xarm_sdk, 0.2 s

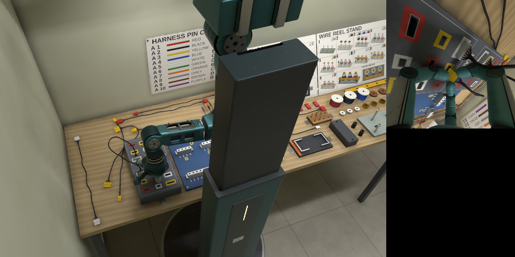R 145 228 839, 48 -2 -88, 88 -3 48, 19, tips 0 -12 136, 17 10 140, -17 10 140. Base. Camera -611 385 1924, 61 -26 -75, -37 -93 2
arm.set_servo_cartesian([145.1, 227.5, 838.7, 151.5, 0.2, 87.9])
arm.set_gripper_position(106)
arm.move_thumb(0.0, -12.5, 136.1)
arm.move_index(17.4, 10.1, 139.9)
arm.move_middle(-17.4, 10.0, 140.1)
base.move(0.0, 0.0, 0.0)

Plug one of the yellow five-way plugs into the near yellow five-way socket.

arm.set_servo_cartesian([143.1, 227.9, 833.5, 152.1, 0.6, 88.4])
arm.set_gripper_position(19)
arm.move_index(-10.6, -6.0, 111.9)
arm.move_middle(10.7, -6.0, 111.3)
